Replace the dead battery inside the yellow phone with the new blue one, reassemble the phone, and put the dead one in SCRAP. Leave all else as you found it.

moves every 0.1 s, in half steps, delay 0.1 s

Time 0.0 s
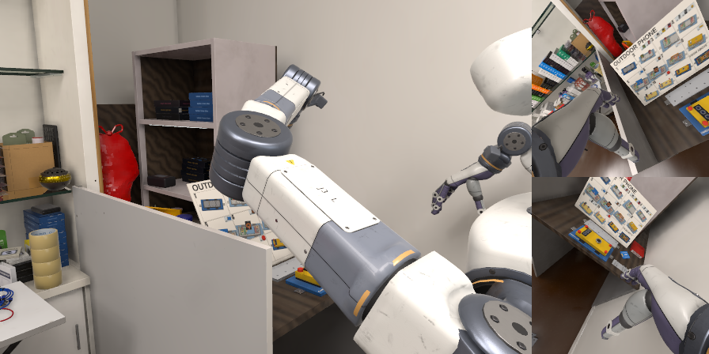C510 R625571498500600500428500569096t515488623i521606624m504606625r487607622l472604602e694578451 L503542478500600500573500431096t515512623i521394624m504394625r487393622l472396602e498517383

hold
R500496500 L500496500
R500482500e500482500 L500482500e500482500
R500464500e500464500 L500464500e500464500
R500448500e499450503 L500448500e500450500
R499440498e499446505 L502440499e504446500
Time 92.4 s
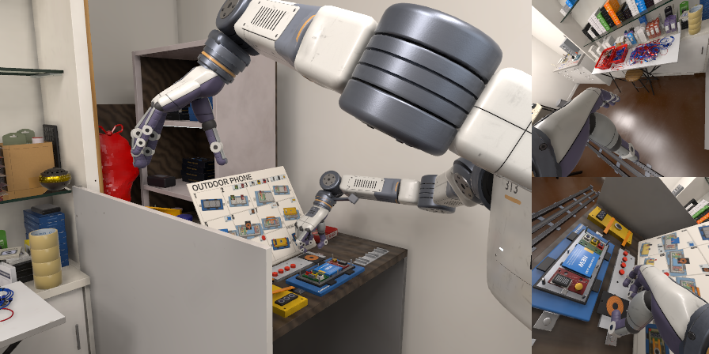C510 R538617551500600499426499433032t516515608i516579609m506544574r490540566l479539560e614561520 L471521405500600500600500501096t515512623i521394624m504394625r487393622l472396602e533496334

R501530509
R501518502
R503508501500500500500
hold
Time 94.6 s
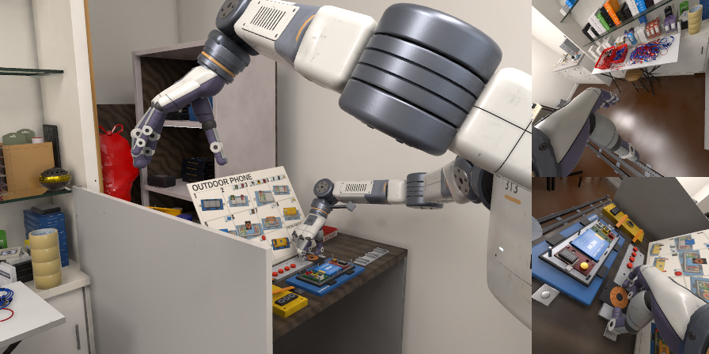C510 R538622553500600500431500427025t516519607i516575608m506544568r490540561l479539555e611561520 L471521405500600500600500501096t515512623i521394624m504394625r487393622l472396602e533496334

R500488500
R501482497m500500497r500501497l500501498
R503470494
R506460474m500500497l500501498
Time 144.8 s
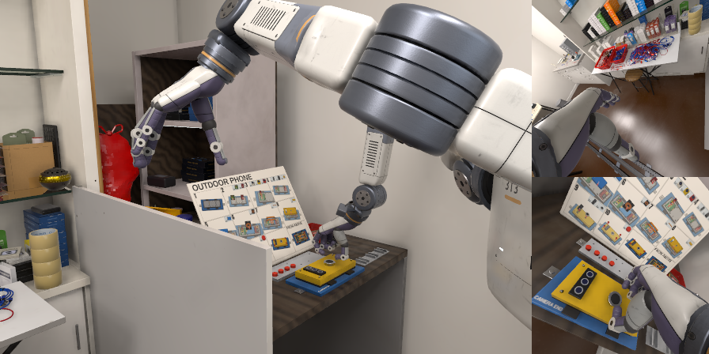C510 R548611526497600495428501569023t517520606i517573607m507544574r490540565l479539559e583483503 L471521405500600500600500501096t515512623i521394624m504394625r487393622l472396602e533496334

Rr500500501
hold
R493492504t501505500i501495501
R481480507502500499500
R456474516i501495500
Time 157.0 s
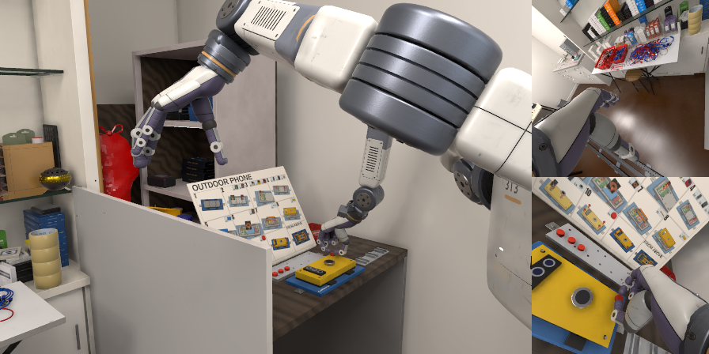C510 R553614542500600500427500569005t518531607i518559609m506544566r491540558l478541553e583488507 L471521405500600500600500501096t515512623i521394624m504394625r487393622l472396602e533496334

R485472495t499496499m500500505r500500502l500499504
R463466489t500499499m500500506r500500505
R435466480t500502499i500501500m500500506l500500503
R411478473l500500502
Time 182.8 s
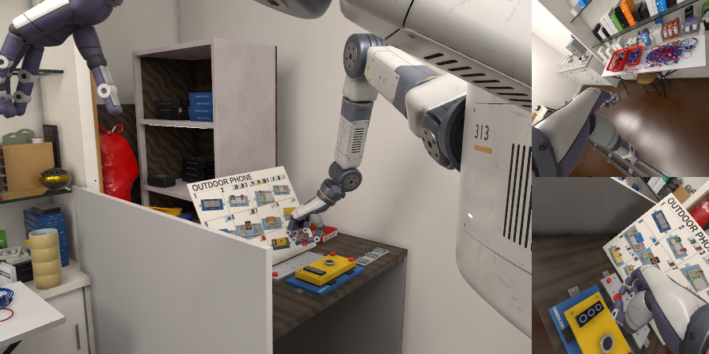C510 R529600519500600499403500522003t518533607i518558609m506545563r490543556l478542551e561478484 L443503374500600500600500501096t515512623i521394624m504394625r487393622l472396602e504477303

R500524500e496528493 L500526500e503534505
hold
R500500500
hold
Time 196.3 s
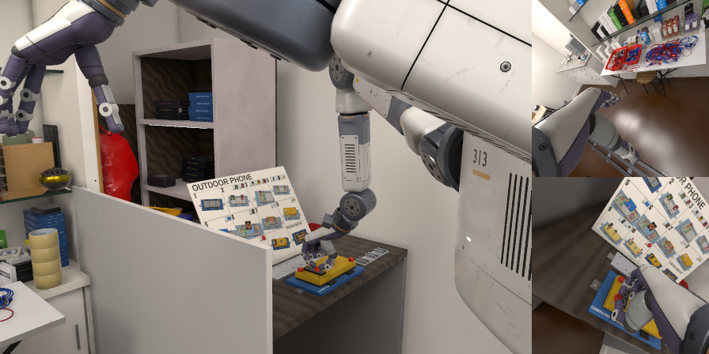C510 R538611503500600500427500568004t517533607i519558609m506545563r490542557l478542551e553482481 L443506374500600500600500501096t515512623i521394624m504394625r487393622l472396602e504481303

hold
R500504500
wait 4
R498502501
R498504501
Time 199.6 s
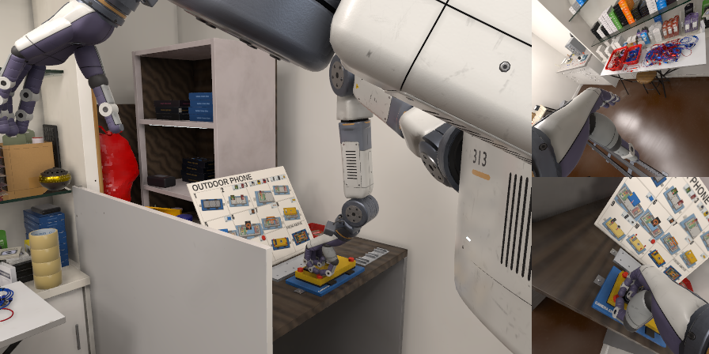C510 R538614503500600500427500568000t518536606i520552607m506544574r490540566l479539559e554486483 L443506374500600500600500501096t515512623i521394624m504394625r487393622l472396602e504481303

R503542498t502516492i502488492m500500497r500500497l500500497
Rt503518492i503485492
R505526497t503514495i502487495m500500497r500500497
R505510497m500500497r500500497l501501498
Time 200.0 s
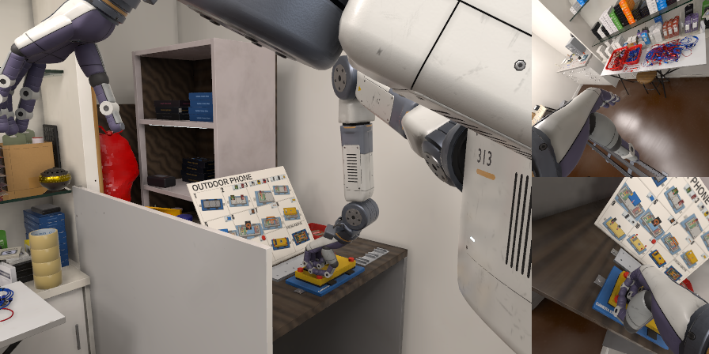C510 R538615503499600501427498568000t517539601i520551603m506544572r490540563l479539557e554488484 L443505373500600500600500501096t515512623i521394624m504394625r487393622l472396602e504481303

R506504499m500500497l501501498
R506504499t503514493i502487493m500500497r500500497l501501498
Rt503515492i503486492m500500497l500500498
R505506497m500500497r500501497l500500498
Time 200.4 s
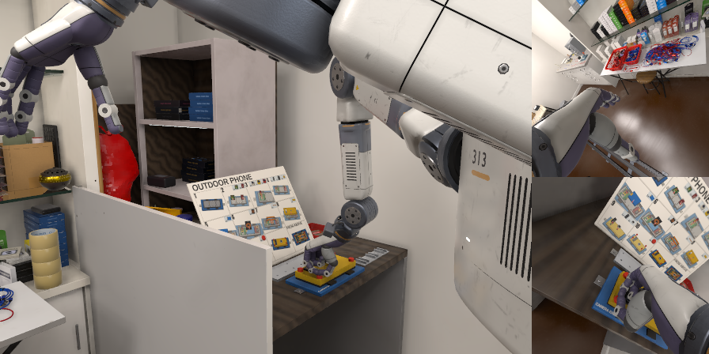C510 R538615503500600500427500568000t517540604i520550605m506544568r491540560l479540554e554486483 L443506374500600500600500501096t515512623i521394624m504394625r487393622l472396602e504481303

Rt503515491i503485491m500500497l500500498
hold
R503502498t503509495i502492495m500500501r499500501l500500501
R502496496t501498500i499505500m500498504l500500503
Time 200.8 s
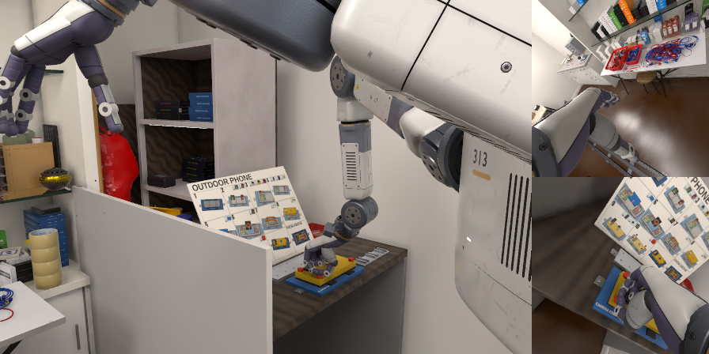C510 R538614503500600500427500568000t517540604i520550606m506544565r491541557l479540552e554486483 L443506374500600500600500501096t515512623i521394624m504394625r487393622l472396602e504481303

R501494497t501490503i498514502m500500507r500500505l500499503
R500496500t500488502i498515502m500500504r500499505l500499506
R500500500m500500503
R500504500m500500502r500500502
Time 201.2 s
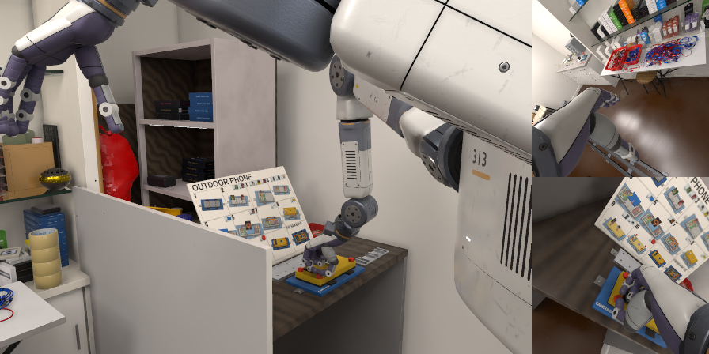C510 R538614503500600500427500568008t517531607i518563608m506543571r490540562l478539557e554485483 L443506374500600500600500501096t515512623i521394624m504394625r487393622l472396602e504481303

R500508500m500500504r500500502
R500512500r500500502
Rr500500502
R500504500
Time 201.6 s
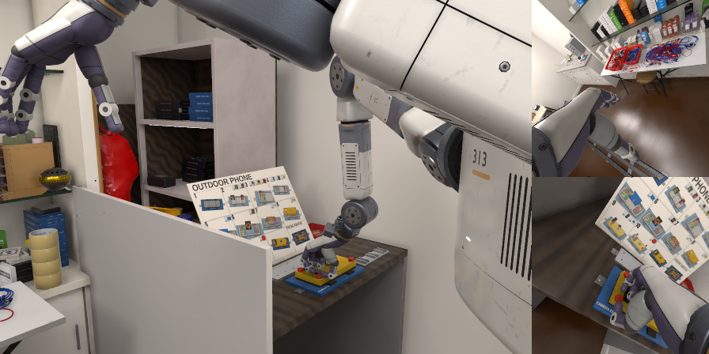C510 R538615503500600500427500568011t517528607i518566608m506543574r490540565l478539559e554487483 L443506374500600500600500501096t515512623i521394624m504394625r487393622l472396602e504481303

hold
hold
Rt500505500i500495500
hold
Ri501495500
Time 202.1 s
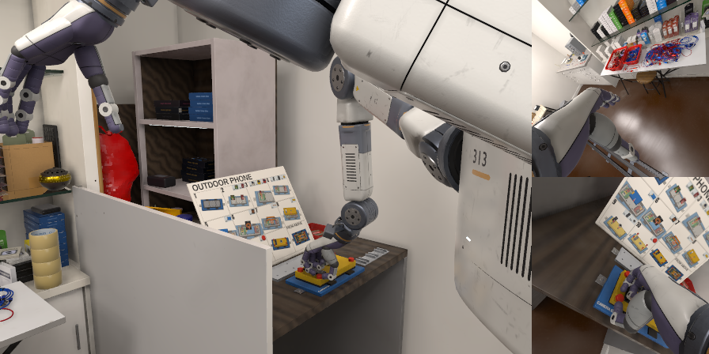C510 R538615503500600500427500568007t517531607i518562608m507543574r490540566l478539559e554487483 L443506374500600500600500501096t515512623i521394624m504394625r487393622l472396602e504481303

Rt501498500i501495500
Ri501495500
Rt500497500i500497500
Rt500502498i500498498m500500499
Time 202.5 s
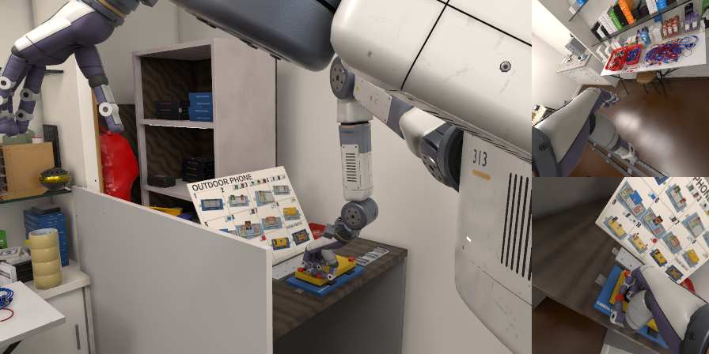C510 R538615503500600500427500568006t518529607i519558608m507543574r490540566l478539559e554487483 L443506374500600500600500501096t515512623i521394624m504394625r487393622l472396602e504481303

Rt500506498i500496497m500500497r500500498l501500498
Rt500508497i501494496r500500497
Rm500500497l501500497
R500498500t501507497i502492496m500500497r500500497
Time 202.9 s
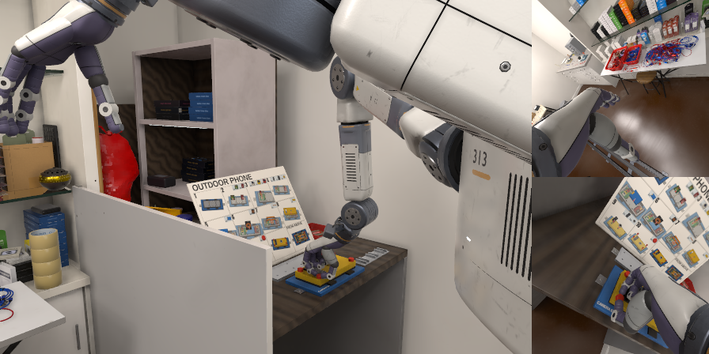C510 R538615503500600500427500568004t518532606i518558608m507543572r490540563l479539557e554487483 L443506374500600500600500501096t515512623i521394624m504394625r487393622l472396602e504481303

R500494500m500500497r500500497l500500498e493494495
R498492501m500500497l500500498e492494493
Ri501491495m500500497r500500497l500500498 L500500500
hold
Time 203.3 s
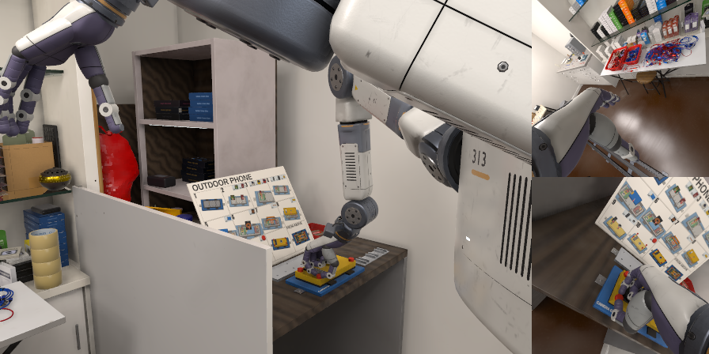C510 R538615503500600500427500568003t518532607i519558608m507543568r490540560l479540555e553486483 L443506375500600500600500501096t515512623i521394624m504394625r487393622l472396602e505481303

Rt500507496m500500497r500501497l500501498
R500496500
Rm500500497l500501498
hold
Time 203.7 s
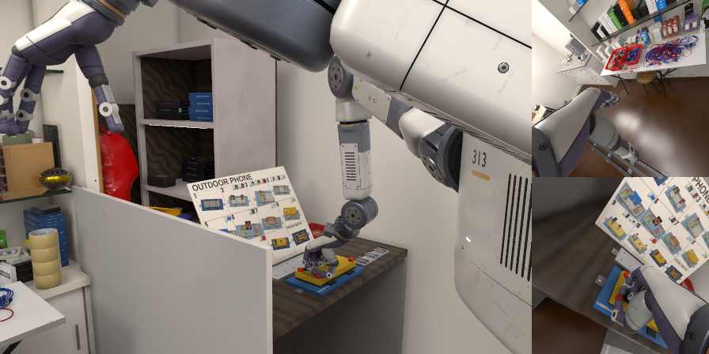C510 R538615503500600500427500568003t518532607i518558608m507543564r491541557l478541552e553486483 L443506375500600500600500501096t515512623i521394624m504394625r487393622l472396602e505481303

Rt500505497i501494497m500501499r500501499
R500498500t500502499i500498499m500500501
R500500500t500499500i500501500r500500501l500500501
R500498500t500496501i500503500r500499501
R500492500t500494501i499506500
R500486500t499486500i498517500m500500504r500500503l500500502
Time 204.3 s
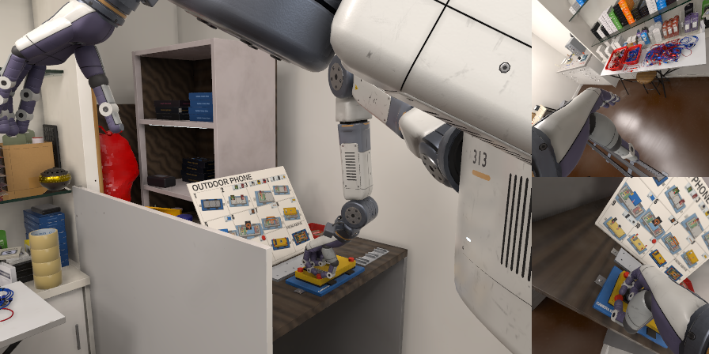C510 R538614503500600500427500568006t518530608i518560608m507543565r491541558l478541553e553486482 L443506374500600500600500501096t515512623i521394624m504394625r487393622l472396602e505481303

R500482500t497483507i497525510m500500506r500500504
R503476501t498478515i498532517m500500506l501498503
R504472502t500470514i499531513m500500506l501498503
R508464507t501475508r499500502l501499503
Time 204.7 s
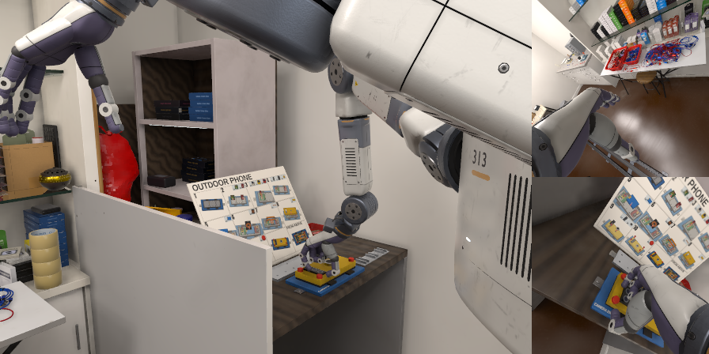C510 R538610503500600500427500568043t516509619i515592623m507543571r491540562l479540555e553482480 L443506374500600500600500501096t515512623i521394624m504394625r487393622l472396602e504481303

R513454515t499484501i500509499l500499502
R523448524500498500500r500500502l500500502
R531446533r500500502l500500502
R538450538500496500500r500500502
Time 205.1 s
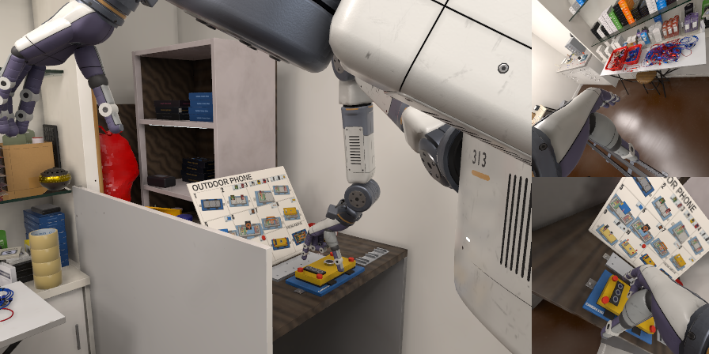C510 R541602506500600500426500568071t515488623i515605624m507543574r490540564l479539558e556474477 L443506374500600500600500501096t515512623i521394624m504394625r487393622l472396602e504481303

R541454543500496500500r500500502
R542458545500496500500e530476492
R543462547500496500500e527480494
R543464547500494500500e523486496
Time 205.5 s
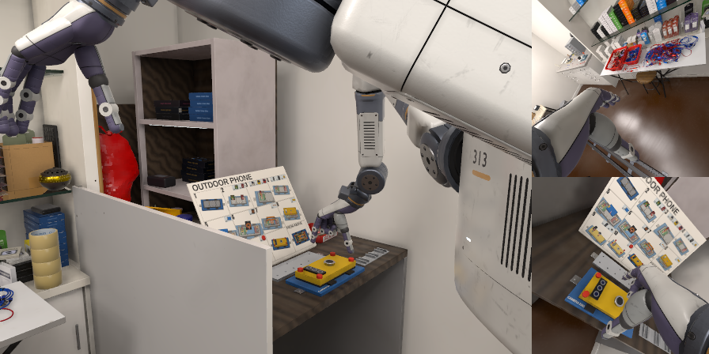C510 R549593514500600500425500566071t515488623i515605624m507543574r490540566l479539559e562468475 L443506374500600500600500501096t515512623i521394624m504394625r487393622l472396602e504481303

R542468545
R537474541500496500500
R532480535
R525486527500498500500
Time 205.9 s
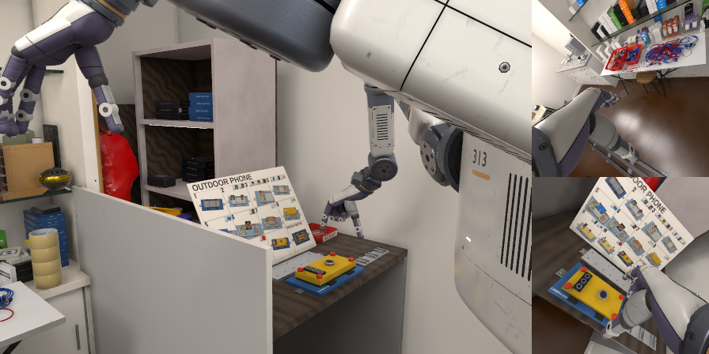C510 R556587522500600500423500563071t515488623i515605624m507543574r490540566l479539559e566467475 L443506374500600500600500501096t515512623i521394624m504394625r487393622l472396602e504481303

R518488519499498498500
R511494512
hold
hold
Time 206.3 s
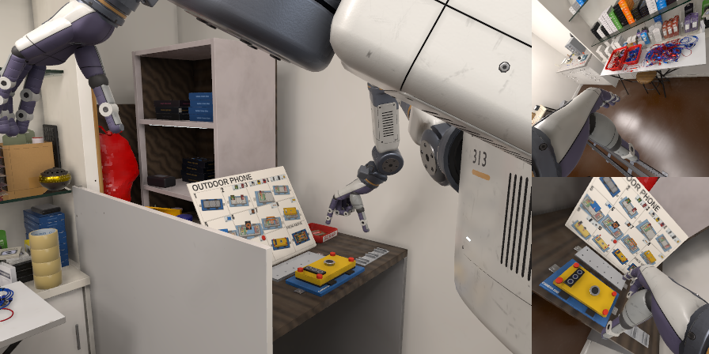C510 R560585526500600500422501563071t515488623i515605624m507543574r490540566l479539559e566468475 L443506374500600500600500501096t515512623i521394624m504394625r487393622l472396602e504481303

R500500500
hold
hold
hold
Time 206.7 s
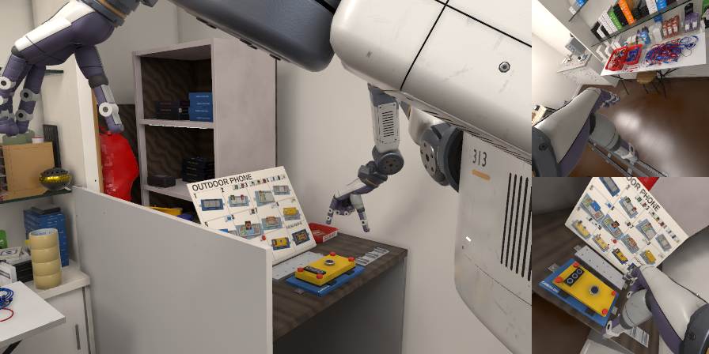C510 R560586526500600500422501563071t515488623i515605624m507543574r490540566l479539559e566468475 L443506374500600500600500501096t515512623i521394624m504394625r487393622l472396602e504481303

hold
hold
hold
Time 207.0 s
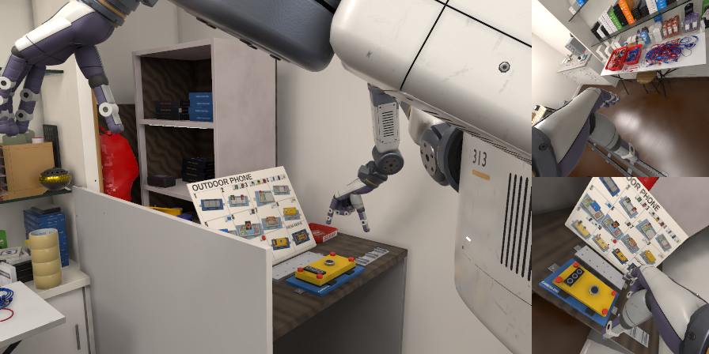C510 R560586526500600500422501563071t515488623i515605624m507543574r490540566l479539559e566468475 L443506374500600500600500501096t515512623i521394624m504394625r487393622l472396602e505481303

hold
hold
hold
hold
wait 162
done
